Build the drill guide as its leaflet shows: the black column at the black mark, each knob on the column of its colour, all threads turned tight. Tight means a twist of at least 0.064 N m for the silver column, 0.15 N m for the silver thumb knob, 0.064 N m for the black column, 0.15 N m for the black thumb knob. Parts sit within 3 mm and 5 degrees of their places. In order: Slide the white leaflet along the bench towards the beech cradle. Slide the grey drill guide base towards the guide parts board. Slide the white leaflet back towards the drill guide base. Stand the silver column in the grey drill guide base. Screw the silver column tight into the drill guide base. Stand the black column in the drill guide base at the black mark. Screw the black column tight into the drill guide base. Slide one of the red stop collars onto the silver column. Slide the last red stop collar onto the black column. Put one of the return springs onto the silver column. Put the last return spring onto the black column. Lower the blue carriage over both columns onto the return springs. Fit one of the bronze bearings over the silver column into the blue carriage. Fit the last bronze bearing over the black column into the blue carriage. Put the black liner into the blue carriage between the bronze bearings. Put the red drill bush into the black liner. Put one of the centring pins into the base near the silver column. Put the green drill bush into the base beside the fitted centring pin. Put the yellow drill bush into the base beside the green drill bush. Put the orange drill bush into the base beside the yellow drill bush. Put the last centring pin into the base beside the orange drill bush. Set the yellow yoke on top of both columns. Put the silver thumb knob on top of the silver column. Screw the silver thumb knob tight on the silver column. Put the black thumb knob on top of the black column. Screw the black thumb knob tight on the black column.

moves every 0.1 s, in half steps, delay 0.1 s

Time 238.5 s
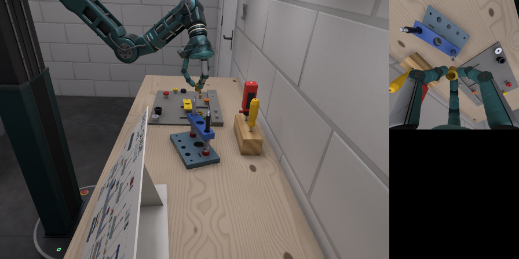C530 R505579464500600500460500591020t500477652i513507652m486508652e443558488

R494488485m509493495
R499496496i492494496m509493495
Ri492494496m509493495
Rt500509496i492494496m509493495
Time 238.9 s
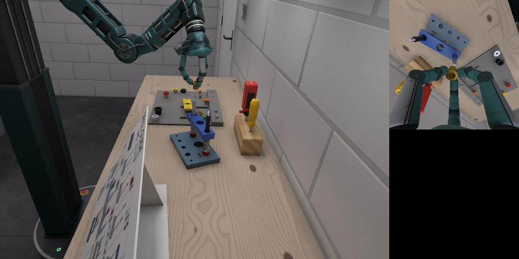C530 R504577462500600500460500592020t500477652i513507652m486508652e443558487

Ri492494495m509493495
Ri492494495m508493495
Ri492494495m508493495
Ri492494496m508493495
